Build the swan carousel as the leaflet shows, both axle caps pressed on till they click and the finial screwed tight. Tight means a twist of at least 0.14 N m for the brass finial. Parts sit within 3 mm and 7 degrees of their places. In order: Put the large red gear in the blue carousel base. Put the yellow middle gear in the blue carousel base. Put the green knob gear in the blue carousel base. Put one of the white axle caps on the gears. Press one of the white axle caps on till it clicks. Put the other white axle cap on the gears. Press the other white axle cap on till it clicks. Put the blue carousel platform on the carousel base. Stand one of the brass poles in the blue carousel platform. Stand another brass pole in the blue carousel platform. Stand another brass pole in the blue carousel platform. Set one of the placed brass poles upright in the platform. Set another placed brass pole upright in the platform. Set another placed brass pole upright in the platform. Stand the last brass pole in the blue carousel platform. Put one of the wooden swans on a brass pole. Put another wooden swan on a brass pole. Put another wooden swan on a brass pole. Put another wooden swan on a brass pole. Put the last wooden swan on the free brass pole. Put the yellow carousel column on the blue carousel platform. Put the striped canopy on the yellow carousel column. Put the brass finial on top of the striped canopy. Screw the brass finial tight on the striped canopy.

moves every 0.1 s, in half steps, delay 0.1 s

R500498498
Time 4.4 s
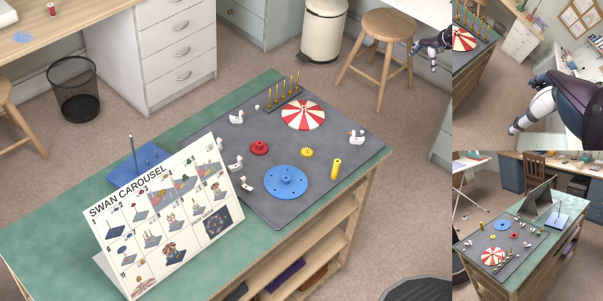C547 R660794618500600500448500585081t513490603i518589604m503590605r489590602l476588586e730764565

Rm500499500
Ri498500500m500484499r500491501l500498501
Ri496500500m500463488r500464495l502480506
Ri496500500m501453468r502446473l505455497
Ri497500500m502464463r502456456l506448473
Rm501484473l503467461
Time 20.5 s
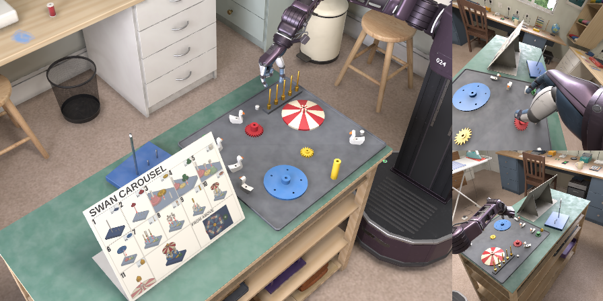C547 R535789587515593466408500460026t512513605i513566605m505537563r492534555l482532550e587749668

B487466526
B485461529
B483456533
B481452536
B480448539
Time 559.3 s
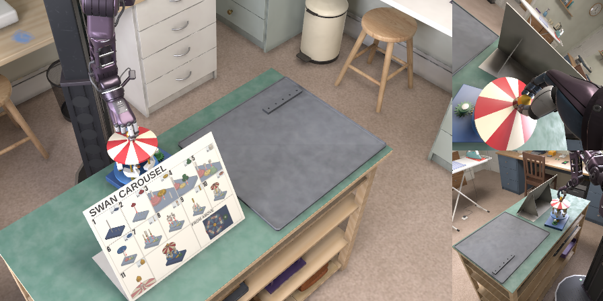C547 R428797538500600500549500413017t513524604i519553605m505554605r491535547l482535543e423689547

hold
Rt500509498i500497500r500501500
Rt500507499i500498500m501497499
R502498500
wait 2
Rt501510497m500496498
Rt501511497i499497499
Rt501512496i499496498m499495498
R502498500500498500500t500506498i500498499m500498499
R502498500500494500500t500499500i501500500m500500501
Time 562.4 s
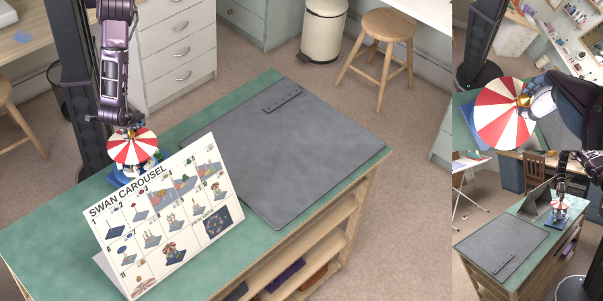C547 R428797538500600500516500599027t513520604i520559606m505559605r492534555l482533550e431695546

R498498502500420502500
R501498504500456502500
hold
hold
hold
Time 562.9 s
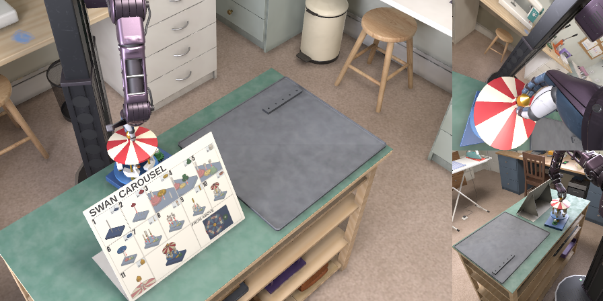C547 R428797538500600500462500592027t513520604i520559606m505559605r492534555l482533550e437694548

hold
hold
R501500504
hold
hold
R498500502
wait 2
Rt500505500i500494500m500496500
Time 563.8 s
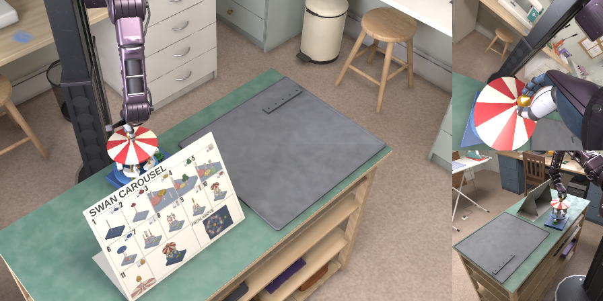C547 R428797538500600500462500593027t513520604i520559606m505559605r492534555l482533550e437695548

R500498502500502500500
R500498502500506500500t500505500i500494499m500496500
R500498502500510500500t500499500i500498499m500496500
R501500504500520500500t500500499m500498501
R501500504500534500500t500505498i499497499m500499499
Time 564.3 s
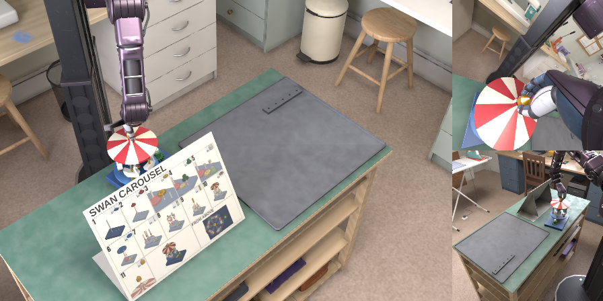C547 R428797538500600500467500594019t513522605i520554605m506555605r492534555l482533550e437695548

R500500502500562500500t501510498i499494499m500497498r500500498l501500498
R500498502500586500500t501513497i499493498m499495497
R501498504498600500500r500500498
R503498504498602500500t502511497r500500498l501500498
R503498504500602498500m500496499r500500498
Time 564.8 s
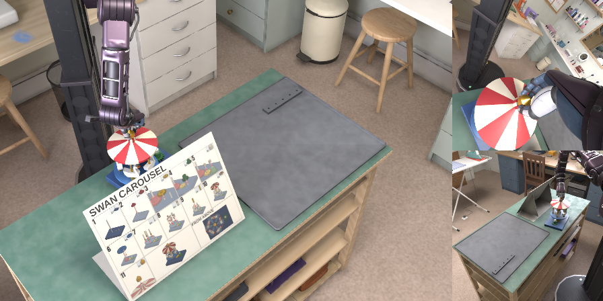C547 R428797538500600500530500595016t512524604i520552605m505554604r492534553l482533548e431695546

R503498504500602498500r500500498l500500498
R502498502500602500500r500500498l500500498
R502498502500602500500e482490501
R502498502500598500500r500500498l500500498
R502500502498594500500
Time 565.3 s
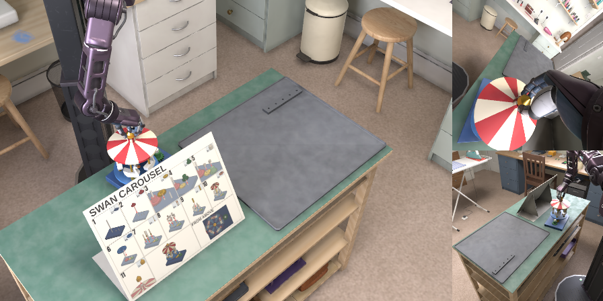C547 R428797538500600500593500538016t512524604i520552605m505554605r492534550l482533545e425693546

R502498502498590500500
R502498502500586500500i498493498m500497499r500501498l500501499
R502500502500580500500
R502500502500576500500
R500498502498574500500
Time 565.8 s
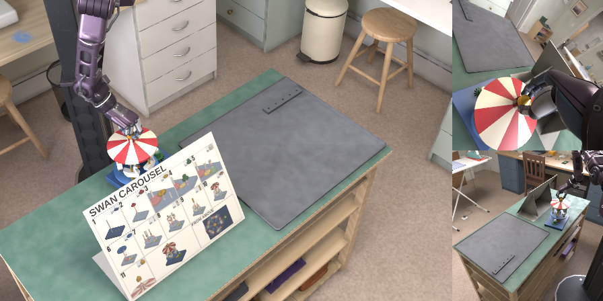C547 R428797538500600500594500465016t512524604i520553605m505554605r492535548l482534543e420689547

R500498502498566500500
R500500502500544500500
hold
Rt502507498i499494498m501499499r500501499l500501499
hold
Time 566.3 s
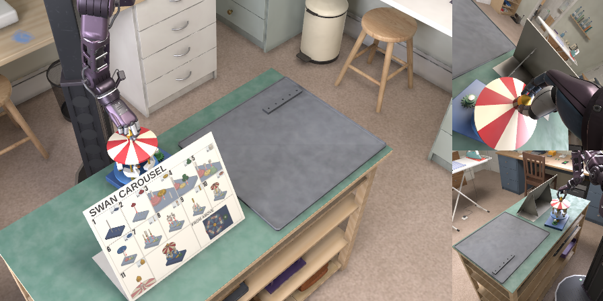C547 R428797538500600500573500432017t512524604i520553605m505554605r492535547l482534543e420689547

Rl500501500
hold
Rt502505499i499496499
R500498502500496500500t501502500i500499500m500499500
R500498502500490500500t500499500i500501500m500501500
R502498502498474500500t500497500i500503500m500503500
R502500502498458500500t500497500i500503500m500503500
R500500502500446500500
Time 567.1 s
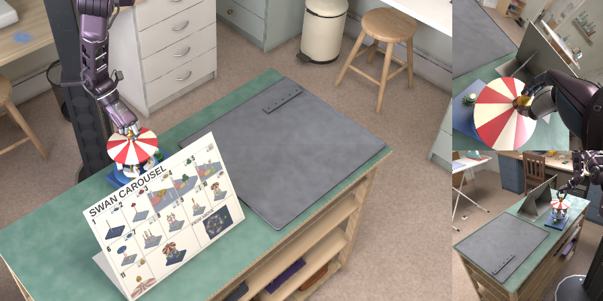C547 R428797538500600500579500439020t512522604i520554605m506556605r492536547l482535543e420689547

R500500502500436500500
R501498504500430502500i500502500r500500501l500499502
R501498504500426500500m500501500r500497503l500499503
R501500504500424500500r500499505
R500500502500418500500t500499500i499501500l500500503
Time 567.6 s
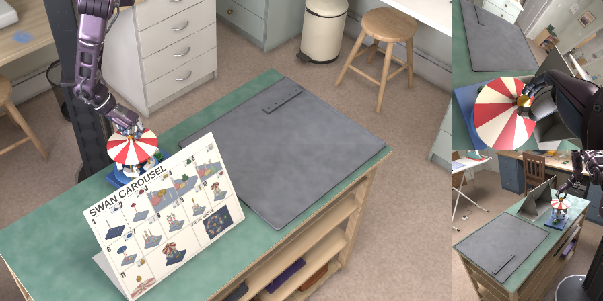C547 R428797538500600500599500489025t512520604i521558605m505558605r492535548l481534545e421690546

R500500502500414502500m500501501r500500502
R501500504500410502500r500501503
R501500504500406500500r500500504l501499503
R503498504500404500500
R500498502500404500500
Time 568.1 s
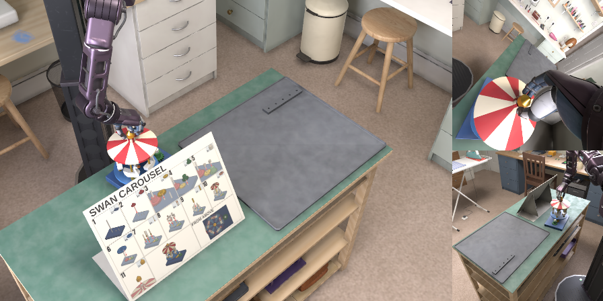C547 R428797538500600499580500560027t512520604i520559605m506559606r492534554l482534548e425693545

R500498502500402502500
R500500502500402502500
R501500504500402502500e535510503
R501500504500402500500
R500498502500402500500
